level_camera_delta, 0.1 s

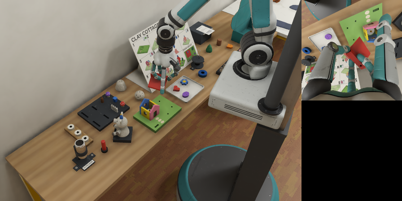R 63 896 1070, 1 100 2, -90 0 43, 29, tips 0 -21 145, 97 -31 142, 13 18 146, -14 18 146, -89 -29 145. Base. Camera 1083, 0 70 72, 100 0 0

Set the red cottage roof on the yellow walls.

R469522451499518501485t500504498i503499498m490496495r510495496l500500500
